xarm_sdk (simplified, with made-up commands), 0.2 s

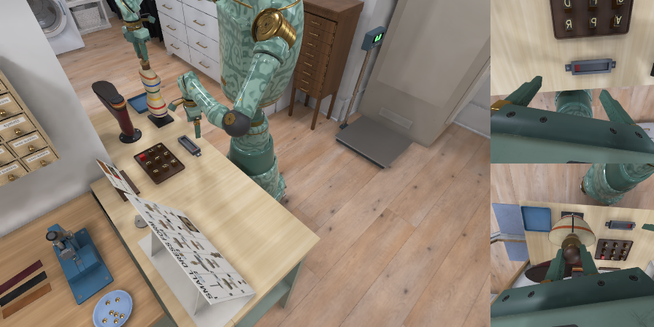R 442 -224 1156, 0 0 -100, -58 82 0, 28. L 328 102 960, 6 0 -100, 2 -100 0, 110. Base. Camera 480 1032 1722, -26 -62 -74, -92 39 0
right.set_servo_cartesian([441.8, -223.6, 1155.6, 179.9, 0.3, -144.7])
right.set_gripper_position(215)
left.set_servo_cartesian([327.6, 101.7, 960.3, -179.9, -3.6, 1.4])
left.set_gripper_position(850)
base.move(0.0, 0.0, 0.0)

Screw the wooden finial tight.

right.set_servo_cartesian([440.5, -225.0, 1155.2, 179.8, -0.2, -174.7])
right.set_gripper_position(1)
left.set_servo_cartesian([327.7, 101.4, 960.3, -179.8, -3.6, 1.4])
